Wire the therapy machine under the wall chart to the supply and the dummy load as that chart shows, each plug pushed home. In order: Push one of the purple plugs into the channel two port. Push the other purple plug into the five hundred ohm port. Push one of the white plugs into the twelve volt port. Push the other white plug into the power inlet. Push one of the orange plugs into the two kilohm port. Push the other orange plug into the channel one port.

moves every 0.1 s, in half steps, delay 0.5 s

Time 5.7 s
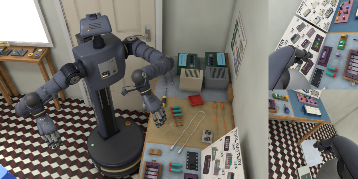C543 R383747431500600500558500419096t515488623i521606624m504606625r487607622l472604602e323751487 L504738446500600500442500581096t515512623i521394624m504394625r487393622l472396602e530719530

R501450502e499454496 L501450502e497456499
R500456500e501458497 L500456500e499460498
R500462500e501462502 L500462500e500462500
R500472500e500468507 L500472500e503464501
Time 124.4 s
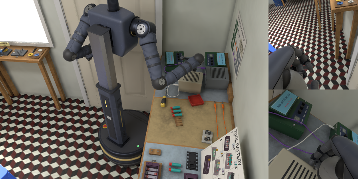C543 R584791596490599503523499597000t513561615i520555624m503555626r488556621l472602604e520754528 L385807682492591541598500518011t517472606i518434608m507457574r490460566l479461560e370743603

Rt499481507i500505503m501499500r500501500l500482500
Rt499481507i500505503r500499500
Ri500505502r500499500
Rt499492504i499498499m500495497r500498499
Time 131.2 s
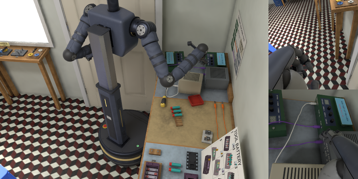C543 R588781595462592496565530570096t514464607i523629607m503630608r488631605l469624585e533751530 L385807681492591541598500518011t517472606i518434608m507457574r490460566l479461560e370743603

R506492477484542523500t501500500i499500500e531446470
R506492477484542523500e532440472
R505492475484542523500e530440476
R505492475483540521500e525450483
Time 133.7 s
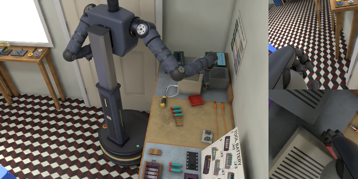C543 R589798580427564523561577481096t515464606i521629607m504631608r488631604l469624585e546734524 L385807681492591541598500518011t517472606i518434608m507457574r490460566l479461560e370744603

R445500536m502494504
R434500546i503492508m503490507r501494505
R424500552i503489509m503487508r502492506l500501498e487512502 L493504504
R421500555i504487510m503485509r502490507e487512502 L492504506
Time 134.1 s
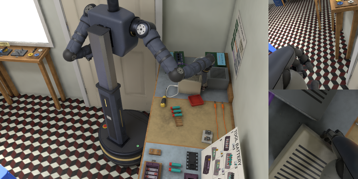C543 R586801582427565523562576480096t515464606i520631605m503633607r487631604l469624585e545736524 L385807681492591541598500518011t517472606i518434608m507457574r490460566l479461560e370744603

R421500555i504486511m503483510r502489508l501502497
R423500551i504485511m503482510r502488508l501502498
R425500550i503484511m503481510r502487508
R425500547i503484511m503480510r501488508l500501498
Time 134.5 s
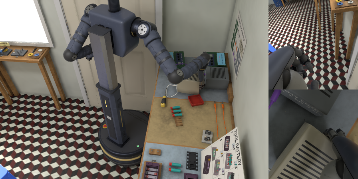C543 R581801586430567523564574478096t515464606i519637600m502639602r486637600l469624584e542737523 L386806681492591542598500518011t517472606i518434608m507457574r490460566l479461560e370744603

R425498547i503483511m503480510r501488508l500500499
R425498547m503480509l500500501
R428498547i503483510m503481508
R440496540m503482507
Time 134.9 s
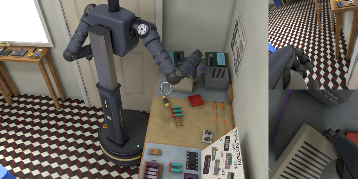C543 R570801594430568523564573478096t515464606i520635603m503637604r487635601l469625584e540739524 L386807681492591541598500518011t517472606i518434608m507457574r490460566l479461560e370743603

R450496533r501494503
R466496525i504485509m503484506
R479492516r501498501
R497484502506496506500m504485505r501499500
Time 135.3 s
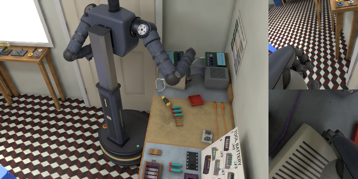C543 R560802601430568523564573478096t515464606i520632606m503632608r487629606l469625582e538742525 L386807681492591541598500518011t517472606i518434608m507457574r490460566l479461560e370743603

R514474488504496499500r501501499
R529456471499498488500i502489506m502490503r499505497
R538442456494498480500i500495502m500497501r499505497
R538444453493498478500i498508496m498510497r499504498
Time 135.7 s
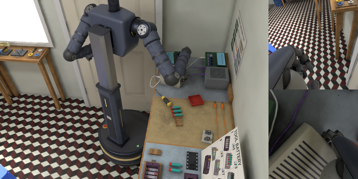C543 R554802605429567523563574477096t515464606i520630607m503629609r488626608l469625583e538744527 L386807681492591541598500518011t517472606i518434608m507456574r490460566l479461560e370743603

R531456460495500482500i497512493m497514495
R519476478496500491500i498510493
R506492494498500497500i499505496m499505497
hold
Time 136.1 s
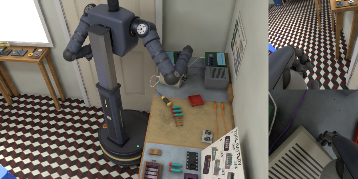C543 R558796602431569522566572479096t515464606i524617615m507616614r489627607l469625583e538740524 L385807681492591541598500518011t517472606i518434608m507456574r490460566l479461560e370743603

hold
Rm500501500
Rt500502502i498498503m499493503r500499501
Rt501508508i497490509m499461507r499476509l501493508
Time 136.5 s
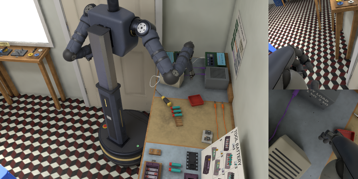C543 R565787594441578519575562476096t515464606i522627609m505628609r488631605l469625583e537734519 L385807681492591541598500518011t517472606i518434608m507457574r490460566l479461560e370743603

Rt501515513i495482514m501428490r500433502l504460522
Rt499520513i496480513m502430466r502421475l508425507
Rt500516508m502458461r503443452l508427470
Rt500509504m501486476l505460458
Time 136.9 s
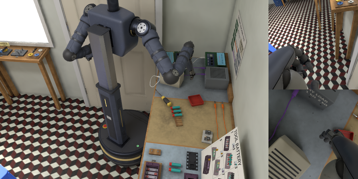C543 R565787594441579519575562476096t515464606i521629607m504630608r488631605l469625583e537734519 L385807681492591541598500518011t517472606i518434608m507457574r490460566l479461560e370743603

Rr501495483l502491471
Rl501499493
Rr500500499l501500498
Rl500500498
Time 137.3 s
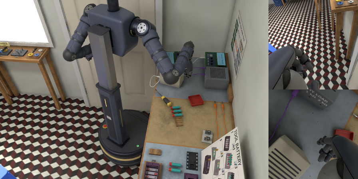C543 R565787594441579519575562476092t515479619i517613621m505558598r487563605l474579605e537734519 L385807681492591541598500518011t517472606i518434608m507457574r490460566l479461560e370743603

Rl500500498
R502502496t500509501i500489502l500500498
R511506488501500494500t500516501i500482499
R523514473503500491500t500515498i500484496
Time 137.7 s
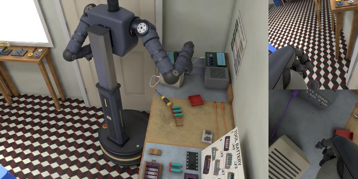C543 R565787594441579519575562476072t515488623i516606624m506544574r490540567l479539562e537734519 L385807681492591541598500518011t517472606i518434608m507457574r490460566l479461560e370743603

R537524454506500484500t500511493i500487487 L500500500
R552532437509502477500t500512485i500489485
R561536426510502475500t501510486i501490489
R565538421510502472500t501511490i501490495e428518492
R567540420511502469500t501511496i501491499e427530502
R567542420511502469500t500507498i500495500
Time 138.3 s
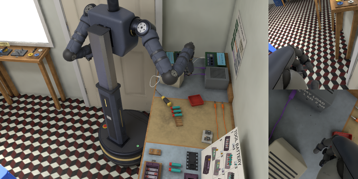C543 R568789591444580520577559477048t515503624i516588623m506544574r490540566l479539560e534734517 L385807681492591541598500518011t517472606i518434608m507457574r490460566l479461560e370743603

R567544420511502469500t501508499i501495500
R567544420509502470500t500502499i501494498m500500499r500500499l500500499
R569542419509502470500t500498500i500498500m501500500
R568542422511502469500t500501500m500500501
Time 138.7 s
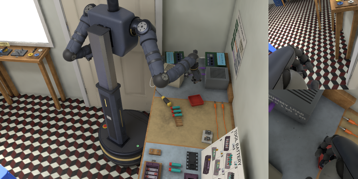C543 R581797576459587527586546480027t516517608i517574608m506544574r490540566l479539560e519736513 L385807681492591541598500518011t517472606i518434608m507457574r490460566l479461560e370743603

R561538429510504472500t500502499i500497499m500500501
R551532440508504476500t501511496i502489495m500500497r500500498l501501498
R539522457505502482500t500501500i500499500m500500499r500500501l501500500
R524514475502502489500i499505502m500500501
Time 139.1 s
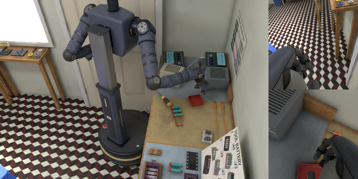C543 R597806558480592534594528482013t517527606i518566607m506544574r490540566l479539560e511740515 L385807681492591541598500518011t517472606i518434608m507457574r490460566l479461560e370743603

R512506490
R503502498501500497500t500499501
hold
hold
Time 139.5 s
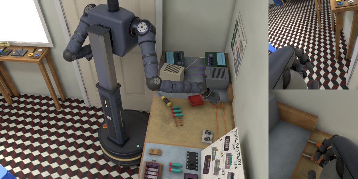C543 R611814543498591541598510482008t517529605i518561606m506544574r490540565l479539559e512743517 L385807681492591541598500518011t517472606i518434608m507457574r490460566l479461560e370743603

R511514502500498500500
R522528505500496500500
R521532503501496502500
R513530501
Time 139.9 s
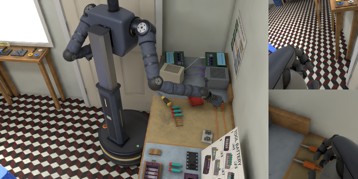C543 R614816540503591542598505481011t517528606i517566608m506544574r490540566l479539559e514744518 L385807681492591541598500518011t517472606i518434608m507457574r490460566l479461560e370743603

R506528501
R501526502
R498526501
R500524500
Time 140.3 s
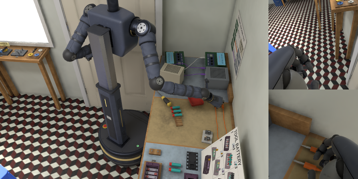C543 R616819540503591542598505483011t517529606i517566608m506544574r490540566l479539559e517746520 L385807681492591541598500518011t517472606i518434608m507457574r490460566l479461560e370743603

R500514500
hold
hold
Rt500505500i500496501
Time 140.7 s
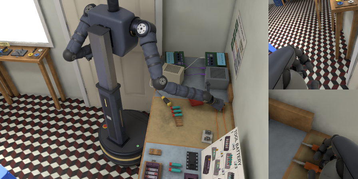C543 R618826540502590543599506484011t517529606i517566608m506544574r490540566l479539559e521749524 L385807681492591541598500518011t517472606i518434608m507457574r490460566l479461560e370743603

hold
Ri500495500
Ri500495500
Ri500495500
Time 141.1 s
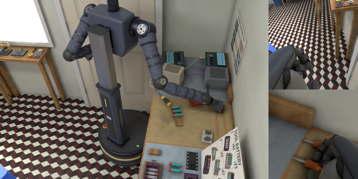C543 R618829540502590543599506484011t517529606i518565607m506544574r490540566l479539559e522751526 L385807681492591541598500518011t517472606i518434608m507457574r490460566l479461560e370743603

Rt500497500i500500501
Rt501501499i501499499m500500499r500500499
Rt501505497i501496497m500500497r500500497l500500498
Rt501507497i501494497
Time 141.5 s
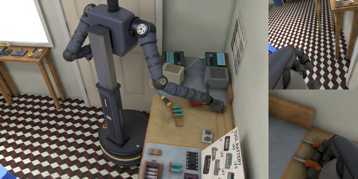C543 R618829540502590543599505484005t517533606i518562608m506544574r490540566l479539559e522751526 L385807681492591541598500518011t517472606i518434608m507457574r490460566l479461560e370743603

Rt500505497m500500497r500500497l501500497
R500492500t500504499i500495499m500500497r500500497
R500478500t500501500i500498500m500500497r500500497l501501497
R502466499m500500497r500500497e495478477
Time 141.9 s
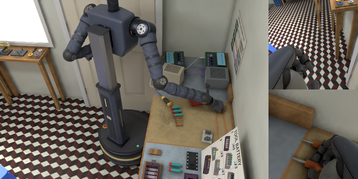C543 R618829540502590543599506484005t517532606i518559608m506544574r490540566l479539559e522751526 L385807681492591541598500518011t517472606i518434608m507457574r490460566l479461560e370743603

R500462500t500502499m500500497l500501498e495476477
R500470500i500497499m500500497r500501498e495482484
R501484502
hold
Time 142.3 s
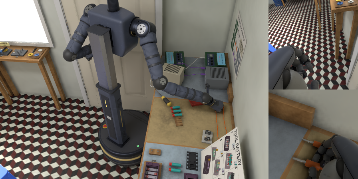C543 R618828540502590543599506484002t518534605i518558607m506544570r490540562l479539556e521751525 L385807681492591541598500518011t517472606i518434608m507457574r490460566l479461560e370743603

hold
hold
R491486508501508502500t500504498i501495497m500501500r499501499l500501499
R480468520502520506500t500505497i501493496m500501499
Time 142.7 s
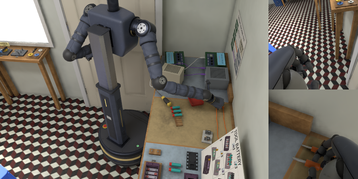C543 R618821540502590543599506484002t518534606i518558608m507544566r490540559l479540553e520746521 L385807681492591541598500518011t517472606i518434608m507457574r490460566l479461560e370743603

R468454535503530508500t501506497i502492496m500501498r500501498l500501499
R460448545504536509500t501508497i502491496r500501498l500501499
R458452549507542510500t501510496i502490495
R459462551508548512500t501512495i501489494r500501499l500500499
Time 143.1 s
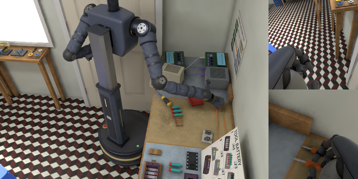C543 R618821541502590543598506483002t517534606i518558608m507544565r490541559l479540553e520746521 L385807681492591541598500518011t517472606i518434608m507457574r490460566l479461560e370743603

R464474548512550511500t502514493i502488493
R468484543515550512500t502515492i503486491
R467492544516550513500
R466496546515548512500e480542561
